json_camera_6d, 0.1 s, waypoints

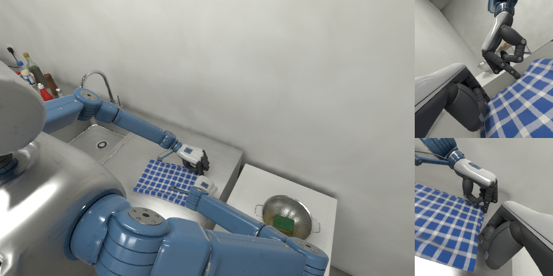R -56 294 1203, -21 58 79, 45 -66 60, 0, tips 30 62 114, 25 67 177, 9 62 106, -14 57 94, -31 55 85. L -30 206 1288, 42 78 47, -79 5 61, 0, tips 30 -63 114, 24 -68 177, 9 -62 105, -15 -58 94, -31 -55 85. Camera 1149, 3 -69 -72
{"right": {"position": [-0.056, 0.294, 1.203], "rotation": [-0.868, -0.482, 0.119, 0.449, -0.660, 0.603], "gripper": 0.000, "thumb": [0.030, 0.062, 0.114], "index": [0.025, 0.067, 0.177], "middle": [0.009, 0.062, 0.106], "ring": [-0.014, 0.057, 0.094], "little": [-0.031, 0.055, 0.085]}, "left": {"position": [-0.030, 0.206, 1.288], "rotation": [-0.447, 0.627, -0.639, -0.792, 0.055, 0.608], "gripper": 0.000, "thumb": [0.030, -0.063, 0.114], "index": [0.024, -0.068, 0.177], "middle": [0.009, -0.062, 0.105], "ring": [-0.015, -0.058, 0.094], "little": [-0.031, -0.055, 0.085]}}

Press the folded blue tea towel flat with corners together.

{"right": {"position": [-0.058, 0.302, 1.199], "rotation": [-0.870, -0.478, 0.117, 0.444, -0.659, 0.607], "gripper": 0.000, "thumb": [0.030, 0.063, 0.114], "index": [0.023, 0.072, 0.178], "middle": [0.009, 0.061, 0.106], "ring": [-0.014, 0.057, 0.094], "little": [-0.031, 0.055, 0.085]}, "left": {"position": [-0.029, 0.206, 1.288], "rotation": [-0.445, 0.627, -0.639, -0.796, 0.050, 0.603], "gripper": 0.000, "thumb": [0.031, -0.063, 0.114], "index": [0.024, -0.067, 0.176], "middle": [0.009, -0.062, 0.105], "ring": [-0.015, -0.058, 0.094], "little": [-0.031, -0.055, 0.084]}}
